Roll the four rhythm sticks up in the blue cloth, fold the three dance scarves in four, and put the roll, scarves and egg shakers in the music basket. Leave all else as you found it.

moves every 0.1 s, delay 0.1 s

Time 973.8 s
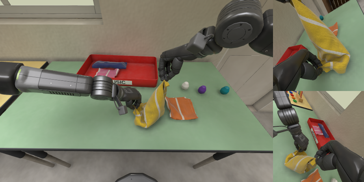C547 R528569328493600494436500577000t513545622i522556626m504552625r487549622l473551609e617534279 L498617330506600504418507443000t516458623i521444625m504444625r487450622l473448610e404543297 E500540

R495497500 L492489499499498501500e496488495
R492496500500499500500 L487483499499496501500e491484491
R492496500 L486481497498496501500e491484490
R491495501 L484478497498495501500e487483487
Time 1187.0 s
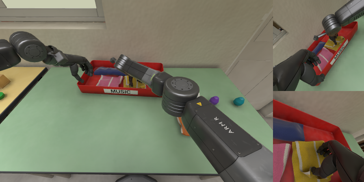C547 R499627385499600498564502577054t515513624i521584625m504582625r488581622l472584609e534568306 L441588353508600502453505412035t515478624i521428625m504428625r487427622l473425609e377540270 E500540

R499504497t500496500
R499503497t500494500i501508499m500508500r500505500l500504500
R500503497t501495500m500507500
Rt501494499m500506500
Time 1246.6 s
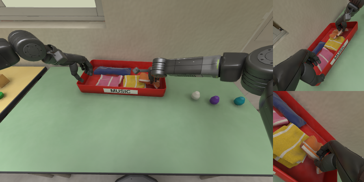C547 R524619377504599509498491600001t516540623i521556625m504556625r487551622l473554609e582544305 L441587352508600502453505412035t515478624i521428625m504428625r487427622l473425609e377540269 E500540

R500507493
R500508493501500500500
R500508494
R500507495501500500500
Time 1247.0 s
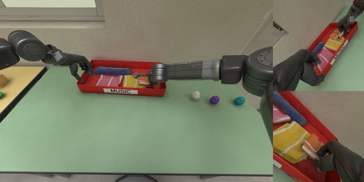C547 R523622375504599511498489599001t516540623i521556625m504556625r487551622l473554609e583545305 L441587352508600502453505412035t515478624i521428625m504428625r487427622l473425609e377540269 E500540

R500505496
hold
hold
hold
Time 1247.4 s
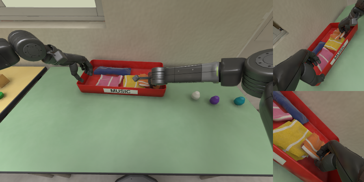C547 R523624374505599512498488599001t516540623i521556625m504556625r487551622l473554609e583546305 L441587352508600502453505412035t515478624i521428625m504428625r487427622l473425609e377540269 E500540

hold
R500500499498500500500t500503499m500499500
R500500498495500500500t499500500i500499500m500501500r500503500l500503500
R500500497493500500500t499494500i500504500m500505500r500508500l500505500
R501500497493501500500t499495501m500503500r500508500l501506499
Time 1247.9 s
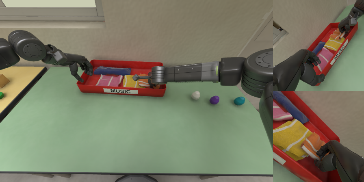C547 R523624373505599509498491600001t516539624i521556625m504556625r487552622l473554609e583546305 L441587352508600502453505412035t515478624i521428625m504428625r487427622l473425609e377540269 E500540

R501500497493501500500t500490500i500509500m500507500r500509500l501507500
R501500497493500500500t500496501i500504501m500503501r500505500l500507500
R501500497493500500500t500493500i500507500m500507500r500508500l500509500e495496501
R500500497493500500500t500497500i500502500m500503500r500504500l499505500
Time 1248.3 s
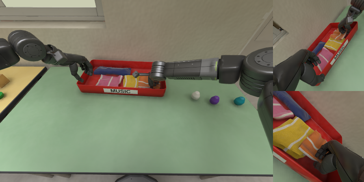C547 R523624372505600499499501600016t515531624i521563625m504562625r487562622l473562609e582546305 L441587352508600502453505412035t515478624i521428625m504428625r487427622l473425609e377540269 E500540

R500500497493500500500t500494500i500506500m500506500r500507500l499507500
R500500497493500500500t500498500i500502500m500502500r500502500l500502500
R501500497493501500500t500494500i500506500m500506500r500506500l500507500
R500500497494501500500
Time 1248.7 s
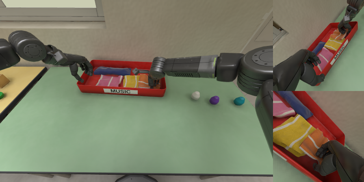C547 R523624371505599489499511599026t515526624i521568625m504568625r487568622l472570609e580545306 L441587353508600502453505412035t515478624i521428625m504428625r487427622l473425609e377540269 E500540

R501501498496500500500l500504500
hold
R501500499
hold
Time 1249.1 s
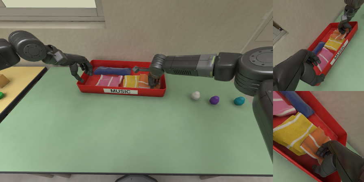C547 R523625370505598483499517598035t515522624i521572625m504572625r487572622l473574609e579546306 L441587352508600502453505412035t515478624i521428625m504428625r487427622l473425609e377540269 E500540

hold
R500497499
R500494500
R500490500
R500487500t500499500
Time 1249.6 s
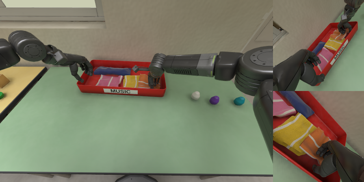C547 R523623370505598483500517598035t515522624i521572625m504572625r487572622l473574609e579545306 L441587352508600502453505412035t515478624i521428625m504428625r487427622l473425609e377540269 E500540

R500483501502501500500
R501479501503501500500i500501500m500501500r500501500l500501500
R503475500504500501500e507484495
R505472499505500501500t500497500i500503500m500503500r500503500l500503500e509480493
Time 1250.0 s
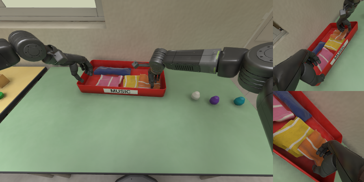C547 R523617371505599485500515599036t515521624i521572625m504572625r487573622l473574609e580542305 L441587352508600502453505412035t515478624i521428625m504428625r487427622l473425609e377540269 E500540

R512469497508501502500l500503500
R521468494510502502500t500497500i500503500r500503500l500503500
R533473489512503503500t500496500i500504500m500504500r500504500l500504500
R542480486512503502500i500503500m500502500r500502500l500502500
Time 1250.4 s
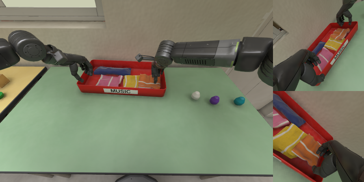C547 R528605371502600495501505600041t515519624i521575625m504575625r487576622l472578609e587534301 L441587352508600502453505412035t515478624i521428625m504428625r487427622l473425609e377540269 E500540

R548489484511503501500t500495500i500504500m500505500r500504500l500504500e546495471
R549495484510503500500t501498500i500502500m500502500r500502500l500502500e544499469
R549498482509503500500t501495500i500505500m500505500r500505500l500504500e541503468
R549500482508502499500t500498500i500502500m500502500r500502500l500502500
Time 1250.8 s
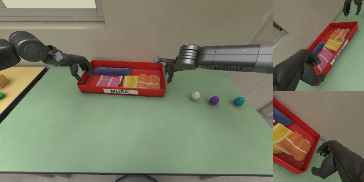C547 R548598365501599513506487599050t515514624i521579625m504580625r487580622l472582609e610533287 L441587352508600502453505412035t515478624i521428625m504428625r487427622l473425609e377540269 E500540

R545499483508502499500t500495500i500505500m500505500r500505500l500505500
R541502483507502499500t500498500i500502500m500502500r500502500l500502500
R538505484506502499500t500495500i500505500m500504500r500505500l501501500
R535507485505502499500t500498500i500502500m500501500r500502500l500501500
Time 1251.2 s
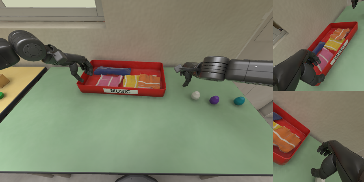C547 R566598359502597524509476597058t515510624i521584625m504584625r487584622l472586609e624538273 L441587352508600502453505412035t515478624i521428625m504428625r487427622l473425609e377540269 E500540

R532511485505502500500t500496500i500504500m500504500r500504500l501502500
R530514486505502500500t500498500i500501500m500502500r500501500l500503500
R527516487504502499500t500496500i500503500m500504500r500503500l500503499
R523515488504502499500t500498500m500502500l500502500
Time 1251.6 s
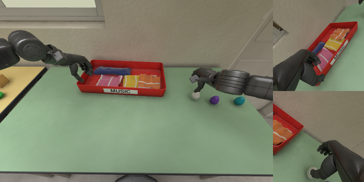C547 R577602354503595530511470595065t515507624i521587625m504587625r487587622l473588609e630544264 L441587352508600502453505412035t515478624i521428625m504428625r487427622l473425609e377540269 E500540

R516513491503502500500t500497500i500503500m500503500r500503500l500503499
R512511493502501500500
R506507496t500499500m500501500
hold
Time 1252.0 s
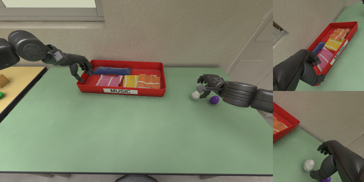C547 R585607350505594534513466593071t515504624i521590625m504590625r487590622l472592608e634549256 L441587352508600502453505412035t515478624i521428625m504428625r487427622l473425609e377540269 E500540

hold
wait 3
R499500501
hold
R500501500
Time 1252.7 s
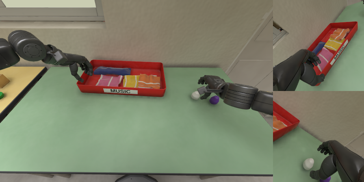C547 R585608350505594534513466593071t515504624i521590625m504590625r487590622l472592608e634549257 L441587352508600502453505412035t515478624i521428625m504428625r487427622l473425609e377540269 E500540

hold
hold
R499506501i500499500
R499512502501501500500t500501500m500499500r500499500l500499500
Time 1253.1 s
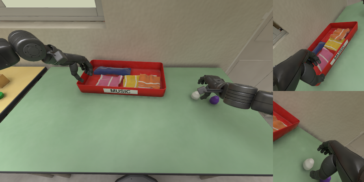C547 R585608350505594534513466593071t515504624i521590625m504590625r487590622l472592608e634549257 L441587352508600502453505412035t515478624i521428625m504428625r487427622l473425609e377540269 E500540

R499519503
R500521504t500502500i500498500m500498500r500498500l500499501
R500521503l500499501
R500519502t500503500i500497500m500497500r500498500l500497501
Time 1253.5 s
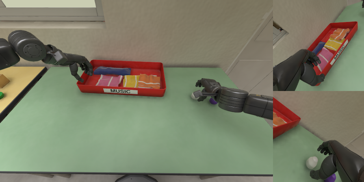C547 R585615352505594534514465593068t515505624i521588625m504589625r487589622l472592608e633551260 L441587352508600502453505412035t515478624i521428625m504428625r487427622l473425609e377540269 E500540

R500517501t500505500m500499500r500498500
R500514501t500502500m500498500
R500511500r500498500
R500507500
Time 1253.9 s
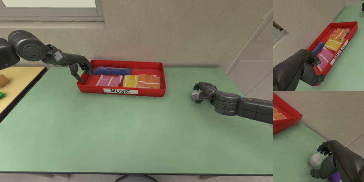C547 R585622353505594534514465593063t515509624i521586625m504587625r487587622l472588609e632553262 L441587352508600502453505412035t515478624i521428625m504428625r487427622l473425609e377540269 E500540

hold
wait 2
Rt500505500i500495500m500495500r500495500l500496500
hold
Rt500501500i500499500m500499500l500496500
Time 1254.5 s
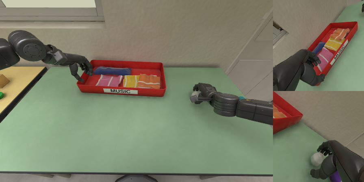C547 R585623353505594534514465593059t515510624i521584625m504584625r487584622l473586610e631554263 L441587352508600502453505412035t515478624i521428625m504428625r487427622l473425609e377540269 E500540

Rt500505500i500498500m500499500
Rt500501500m500499500
Rt500505500i500497500
Rt500499500i500499500
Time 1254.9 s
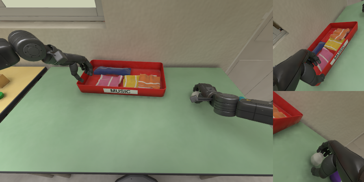C547 R585623353505594534514465593051t515514624i521580625m504581625r487581622l472583609e631554263 L441587352508600502453505412035t515478624i521428625m504428625r487427622l473425609e377540269 E500540

Rt500499500m500499500
Rt500504500i500495500m500495500r500495500l500496500
hold
Rt500501500i500499500m500499500l500495500
Rt500505500i500498500m500499500r500498500
Rt500501500m500498500l500499500
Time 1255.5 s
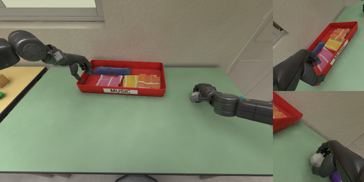C547 R585623353505594534514465593044t515518624i521576625m504577625r487577622l472579609e631554263 L441587352508600502453505412035t515478624i521428625m504428625r487427622l473425609e377540269 E500540

Rt500504500i500497500m500498500
Rt500499500i500499500
hold
Rt500504500i500495500m500494500r500494500l500496500
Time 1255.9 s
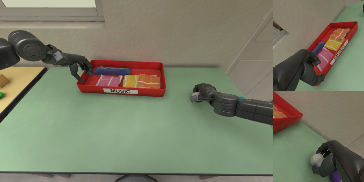C547 R585623353505594534514465593041t515519624i521575625m504576625r487576622l472578609e631554263 L441587352508600502453505412035t515478624i521428625m504428625r487427622l473425609e377540269 E500540

Rt500510500i500490500m500489500r500490500l500490500
Rt500504500i500498500m500499500r500494500l500494500
Rt500509498i500497499m500500499l500497500
Rt501515496i499496498m500499498
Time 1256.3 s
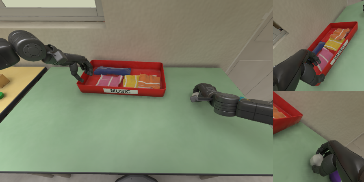C547 R585623353505594534514465593037t515521625i521572626m504573626r487568622l472571610e631554263 L441587352508600502453505412035t515478624i521428625m504428625r487427622l473425609e377540269 E500540

Rt501513497i499494499
Rt501513497i499491498m500494498r500498500l500498500
Rt500507499i500492499m501494499
hold
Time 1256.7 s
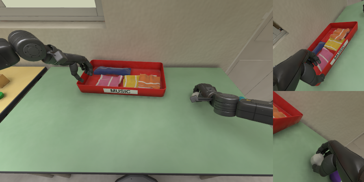C547 R585623353505594534514465593035t515524624i521573625m504574625r487568622l472570610e631554263 L441587352508600502453505412035t515478624i521428625m504428625r487427622l473425609e377540269 E500540

Rt500508498i500493499
Rt501510498m500496499
hold
hold
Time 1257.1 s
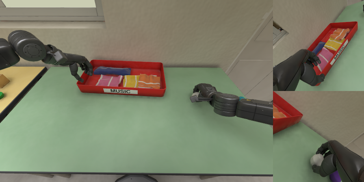C547 R585623353505594534514465593035t515522624i521572625m504573625r487567622l472569610e631554263 L441587352508600502453505412035t515478624i521428625m504428625r487427622l473425609e377540269 E500540

R500497499
R500492500
R499485501500499500500
R497479502499499499500
R492471505499499499500e497486504
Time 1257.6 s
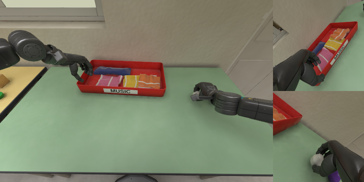C547 R585619353505594534513465593035t515522624i521571625m504573625r487567622l472569610e632552262 L441587352508600502453505412035t515478624i521428625m504428625r487427622l473425609e377540269 E500540

R485465510500498500500e494482509
R476464517500497500500
R470467522500497500500
R465477524500497500500
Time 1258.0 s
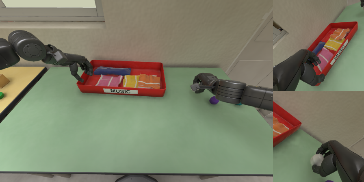C547 R579607357504594534511466593035t515522624i521571625m504573625r487567622l472569610e630547265 L441587353508600502453505412035t515478624i521428625m504428625r487427622l473425609e377540269 E500540

R463485524500497500500
R460490524500497500500e473487534
R458492524500496500500e469487534
R456493525501496500500
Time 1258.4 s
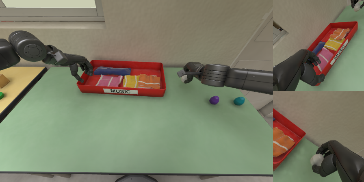C547 R564599367503594533507466594035t515522624i521571625m504573625r487567622l472569610e620542278 L441587353508600502453505412035t515478624i521428625m504428625r487427622l473425609e377540269 E500540

R455495526501496500500
R456497525500497500500t501512498
R456497526500497500500t501510498i499495499e462496528
R455499526501497500500t501512498i499494499e459498527
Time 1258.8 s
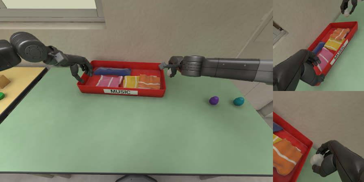C547 R547598378501594534502466594035t515522624i521572625m504573625r487567622l472569610e607540291 L441588353508600502453505412035t515478624i521428625m504428625r487427622l473425609e377540270 E500540

R454501527501497500500t501513498i500493499m500496499e458503525
R452502527501496500500t501514497i500492498e455507524
R452503528501497500500m500495499e452509522
R453505527501497500500e451511519
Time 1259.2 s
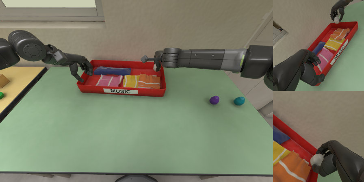C547 R528597389500594534497466594035t515523624i521572626m504573625r487567622l472569610e589540302 L441587352508600502453505412035t515478624i521428625m504428625r487427622l473425609e377540269 E500540

R456506526500497501500e452512515
R462507524501497501500e456513511
R468509522501497500500
R475512518
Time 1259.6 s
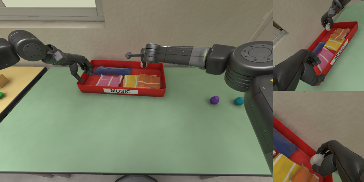C547 R510599399498594533494467594034t515523624i521572625m504573625r487567622l472569610e570544308 L441587352508600502453505412035t515478624i521428625m504428625r487427622l473425609e377540269 E500540

R482515515501498500500
R487519512
R491521510501499500500
R495519507
